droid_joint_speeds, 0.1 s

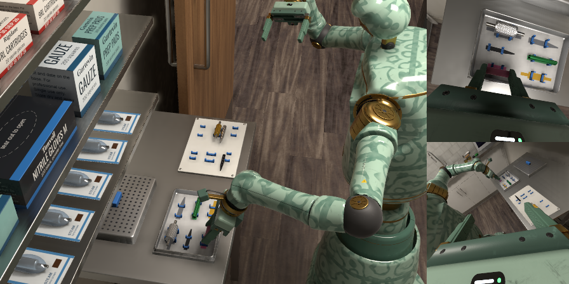R joints 67 34 -16 123 -108 106 -28, 407 -93 324, 4 88 -48, 96 -16 -21, 110. L joints 116 97 -119 116 -131 64 19, 448 495 38, 46 7 -88, 14 -99 0, 47. Torso joints 271. Camera 116 1461 1189, 24 -73 -63, -95 -32 0

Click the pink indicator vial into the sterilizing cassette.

[0.00, 0.00, -0.01, -0.02, 0.00, 0.00, -0.02, 0.00, -0.13, -0.18, -0.14, -0.19, 0.02, -0.36, 0.17, 0.66, 0.000]
